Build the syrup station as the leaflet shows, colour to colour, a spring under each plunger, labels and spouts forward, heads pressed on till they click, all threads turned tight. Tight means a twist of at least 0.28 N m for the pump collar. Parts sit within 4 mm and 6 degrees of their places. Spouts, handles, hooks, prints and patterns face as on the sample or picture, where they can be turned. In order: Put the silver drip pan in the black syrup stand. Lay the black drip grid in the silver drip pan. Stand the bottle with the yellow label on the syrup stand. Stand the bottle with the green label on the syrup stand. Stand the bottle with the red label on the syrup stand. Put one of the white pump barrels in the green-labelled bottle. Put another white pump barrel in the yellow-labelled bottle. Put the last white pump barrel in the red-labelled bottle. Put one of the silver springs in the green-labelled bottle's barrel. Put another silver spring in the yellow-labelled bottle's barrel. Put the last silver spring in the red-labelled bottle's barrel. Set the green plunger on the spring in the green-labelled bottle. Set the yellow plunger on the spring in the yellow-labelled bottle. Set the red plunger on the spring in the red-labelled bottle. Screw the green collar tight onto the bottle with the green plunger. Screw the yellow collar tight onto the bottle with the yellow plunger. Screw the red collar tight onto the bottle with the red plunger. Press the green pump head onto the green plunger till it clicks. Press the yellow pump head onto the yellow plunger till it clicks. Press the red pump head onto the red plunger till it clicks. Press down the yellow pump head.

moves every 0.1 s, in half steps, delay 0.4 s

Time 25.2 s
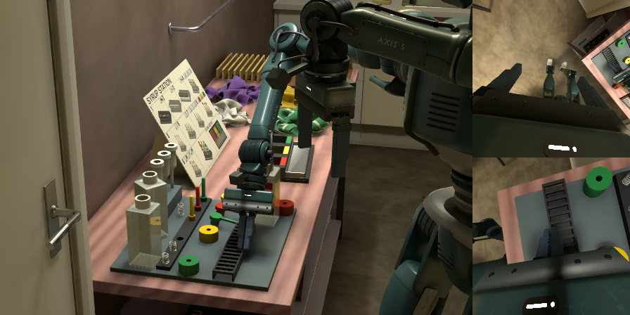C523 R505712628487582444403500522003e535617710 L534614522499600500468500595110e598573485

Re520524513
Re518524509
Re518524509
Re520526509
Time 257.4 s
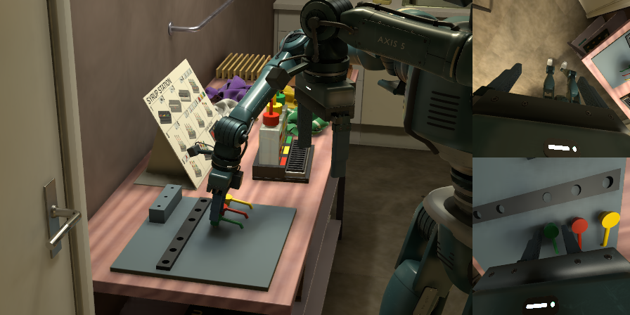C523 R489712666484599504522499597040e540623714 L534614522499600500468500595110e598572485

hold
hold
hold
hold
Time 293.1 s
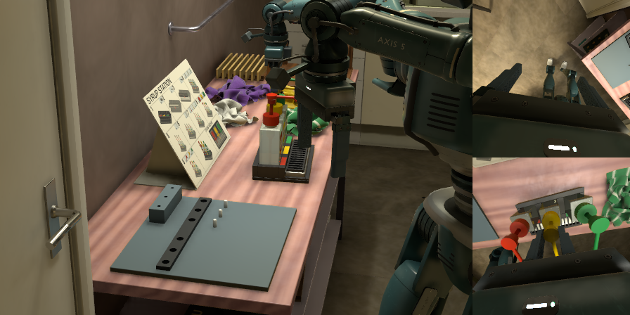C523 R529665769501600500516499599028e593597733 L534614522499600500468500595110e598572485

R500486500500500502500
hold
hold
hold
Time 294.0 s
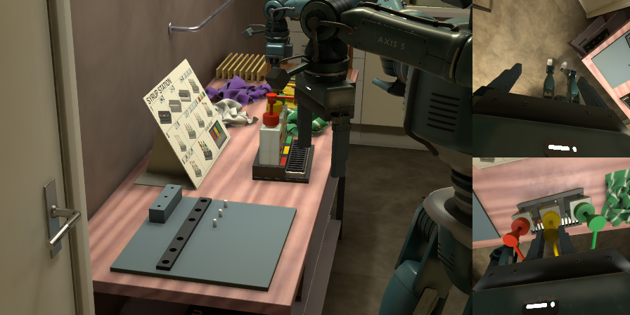C523 R529663769500600500516500599028e594596733 L534614522499600500468500595110e598572485

hold
R502502500500500500512
hold
hold
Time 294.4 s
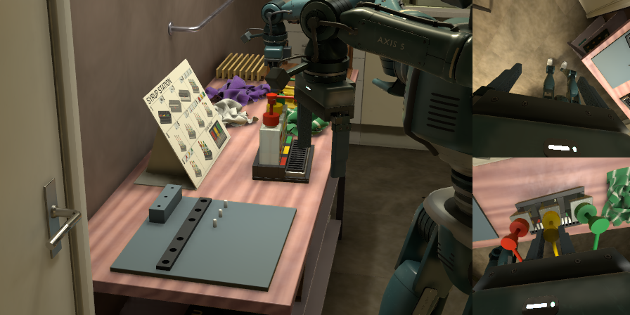C523 R529665769502600500516499599028e592597733 L534614522499600500468500595110e598572485

hold
hold
hold
R498484500
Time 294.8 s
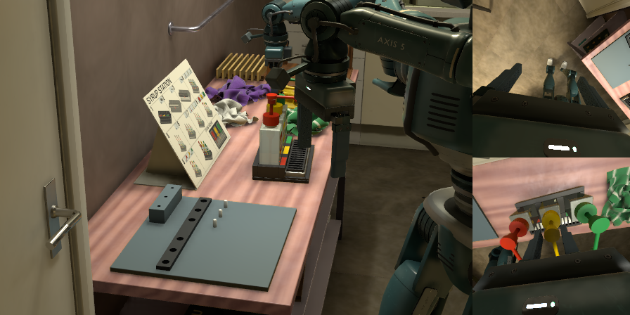C523 R530665769502600500516499599040e593597733 L534614522499600500468500595110e598573485

R498466500500500500540e504500500
R494446494500500500540e504500500
R488432486500500502540e502494500
R485422482500500502540
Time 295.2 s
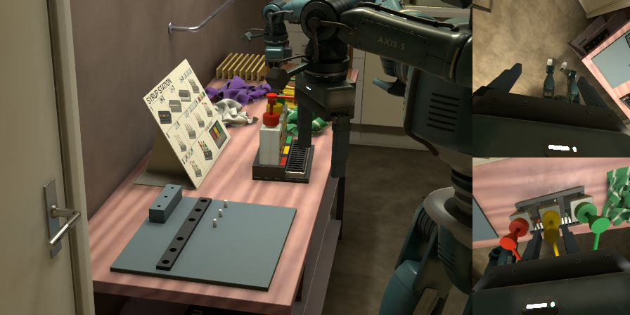C523 R529664769502600500515500599040e593596733 L534614522499600500468500595110e598572485

R481414479500500502540
R481416477498500500538
R481422479498500500500
R486440486
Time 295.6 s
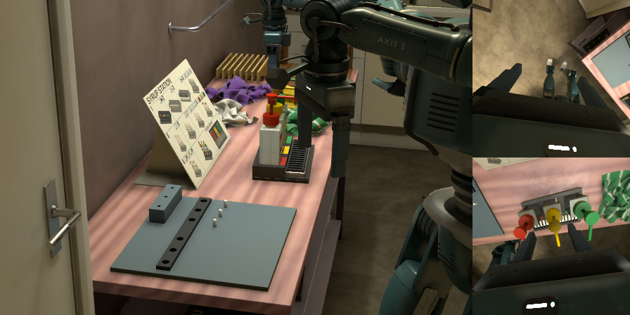C523 R527649767501600500516499599072e593595733 L534614522499600500468500595110e598572485

R492462492
R496482496
R496496498500500502500
hold
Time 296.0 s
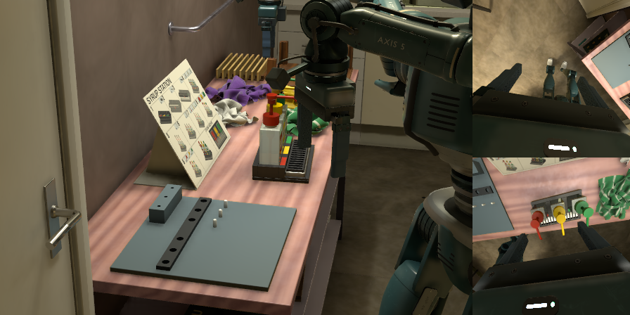C523 R524633763500600500515500599108e590592732 L534614522499600500468500595110e598572485

hold
hold
hold
hold
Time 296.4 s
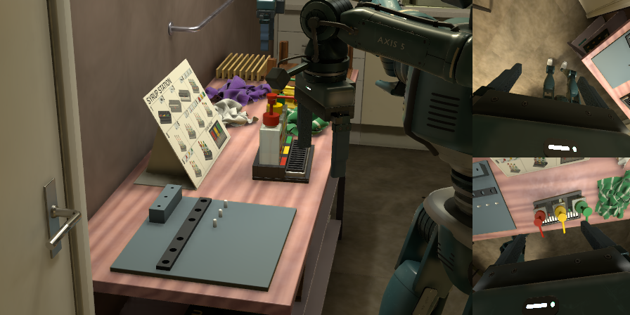C523 R523630762500600500515500599110e590592732 L534614522499600500468500595110e598572485

hold
hold
hold
hold
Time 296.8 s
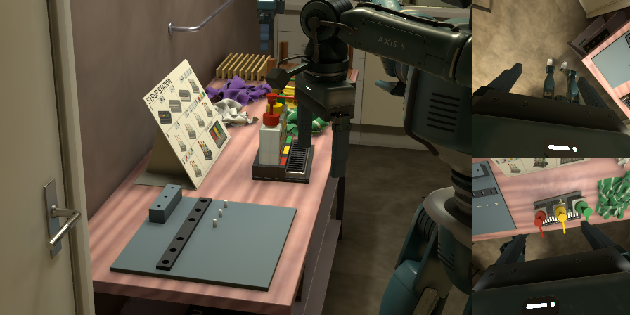C523 R523631762500600500515500599110e590592732 L534614522499600500468500595110e598572485

hold
hold
hold
hold
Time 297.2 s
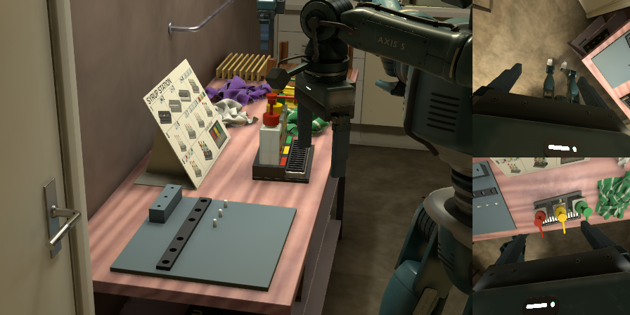C523 R523631762500600500515500599110e590592732 L534614522499600500468500595110e598572485

done
